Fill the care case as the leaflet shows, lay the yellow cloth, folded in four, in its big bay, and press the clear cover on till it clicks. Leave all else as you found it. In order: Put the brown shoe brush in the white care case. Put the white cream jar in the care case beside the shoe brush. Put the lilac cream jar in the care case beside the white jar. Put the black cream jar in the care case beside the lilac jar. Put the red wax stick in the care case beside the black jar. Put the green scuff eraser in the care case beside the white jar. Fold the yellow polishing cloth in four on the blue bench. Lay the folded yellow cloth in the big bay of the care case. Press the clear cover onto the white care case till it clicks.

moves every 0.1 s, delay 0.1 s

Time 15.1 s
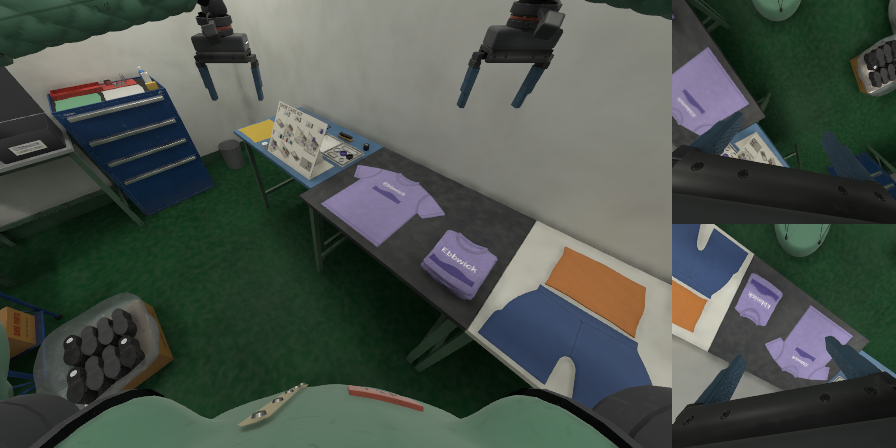C549 R584546377500600500400500500110e676511291 L436553408500600500400500500110e345515320 E500548

B519528487
B520530487
B521532486
B522533486
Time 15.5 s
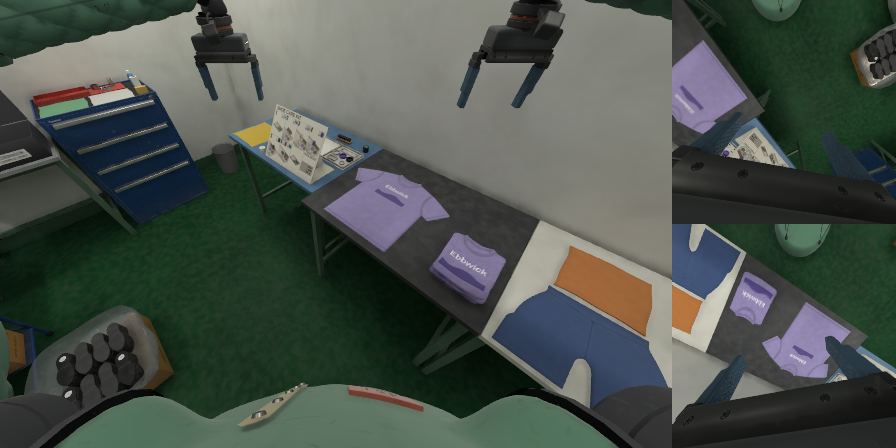C549 R584546377500600500400500500110e676511291 L436553408500600500400500500110e346515320 E500548

B524535485
B524536484
B525538483
B527540482
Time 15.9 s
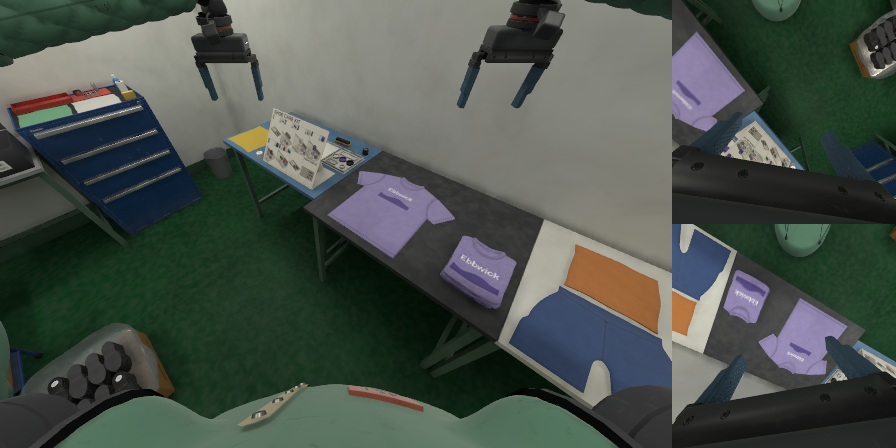C549 R584546377500600500400500500110e677511291 L436553408500600500400500500110e346515319 E500548

B528542482
B528543481
B530544480
B531546480
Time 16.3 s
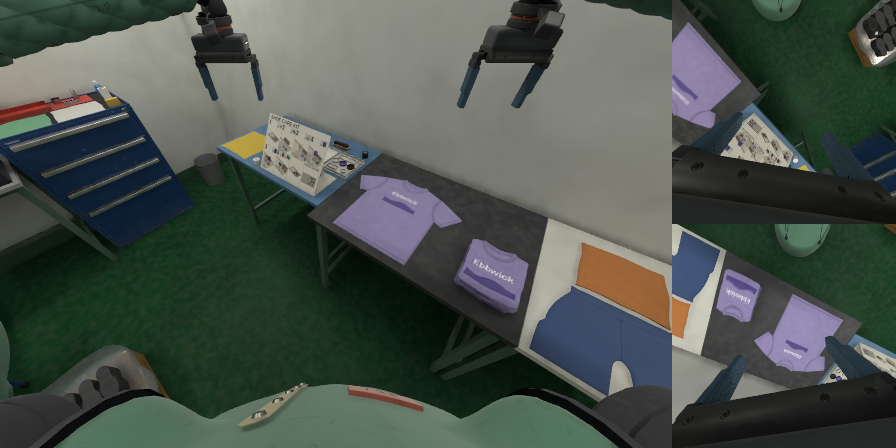C549 R584546377500600500400500500110e677511291 L436553408500600500400500500110e346515319 E500548

B531546480
B531546479
B532548479
B533549479
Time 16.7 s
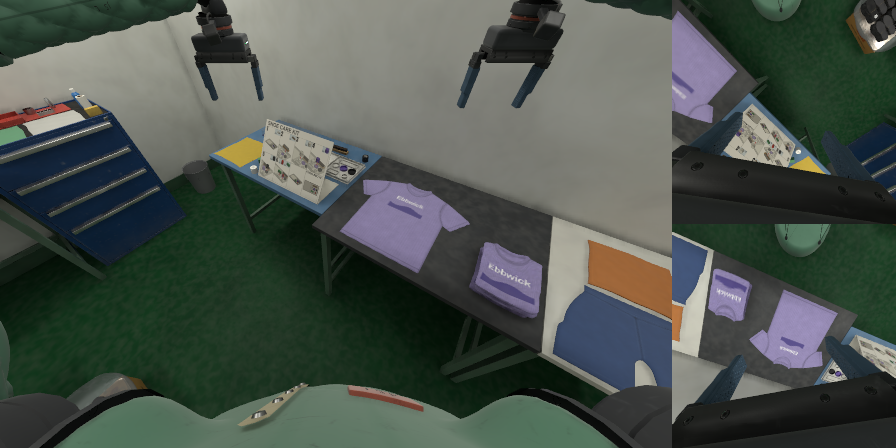C549 R584546377500600500400500500110e677511291 L436553408500600500400500500110e346515318 E500548

B534549478
B534550478
B534551478
B535551477
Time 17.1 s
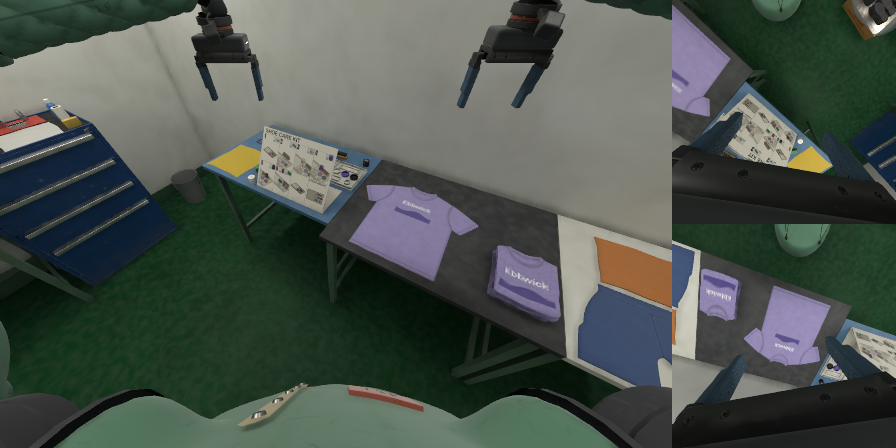C549 R584546377500600500400500500110e677511291 L436553408500600500400500500110e346515318 E500548

B534550478
B534551478
B534551477
B535552477
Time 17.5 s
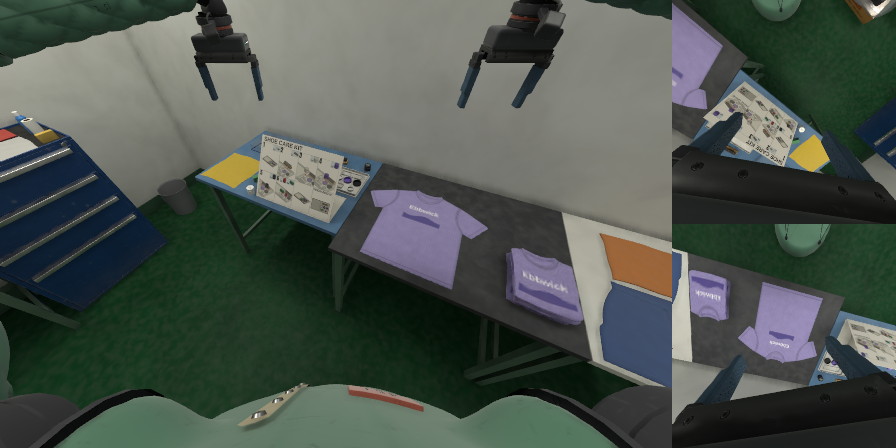C549 R584546377500600500400500500110e677511291 L436553408500600500400500500110e346515318 E500548

B535551477
B535552477
B534551478
B535551477
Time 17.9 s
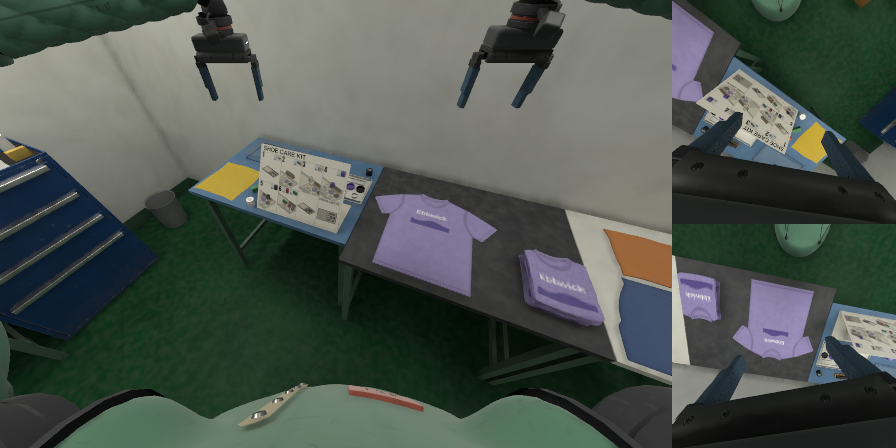C549 R584546377500600500400500500110e677511290 L436553408500600500400500500110e347515318 E500548

R499498498 B534550477
B533550478
B534550478
B533548479
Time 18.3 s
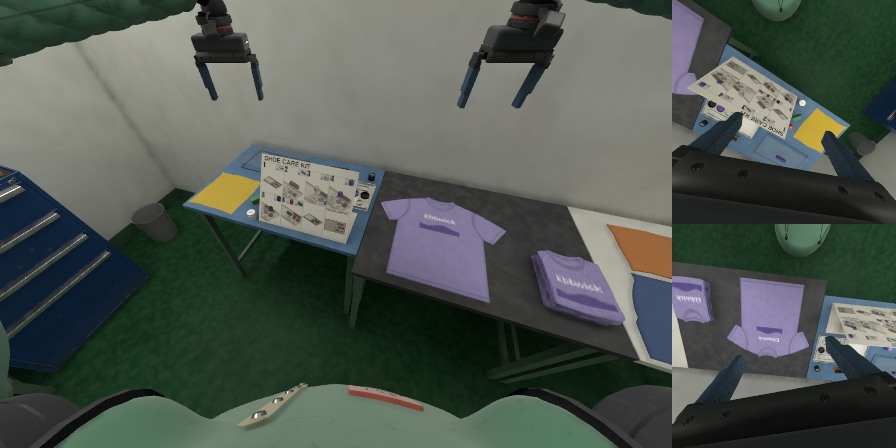C549 R584546377500600500400500500110e677511290 L436553408500600500400500500110e346515318 E500548

B533549479
B531546479
B531546479
B530545481
